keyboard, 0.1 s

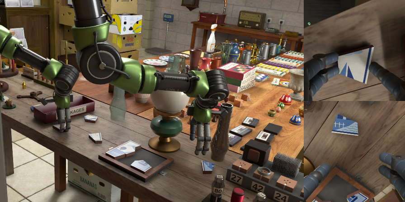R 192 488 961, 0 100 0, 16 0 -99, 78, tips 0 -48 145, 12 47 147, -12 47 147. L -315 580 1206, 0 100 0, -47 0 88, 46, tips 0 31 145, 12 -33 147, -12 -30 146. Base. Camera 1380, 3 34 94, 100 -9 0

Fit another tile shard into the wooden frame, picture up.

L> d4 r14 s3 q2 x15
